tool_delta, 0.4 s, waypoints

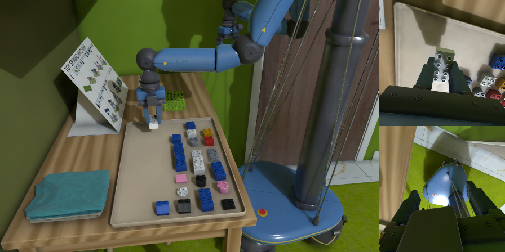R 182 416 1413, 0 100 -1, 78 0 62, 94. L -139 510 900, 0 100 0, 98 0 18, 30. Base. Camera 574, -1 51 86, 100 2 0

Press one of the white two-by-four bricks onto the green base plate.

R500500500 L644552501499500504470 B500500500
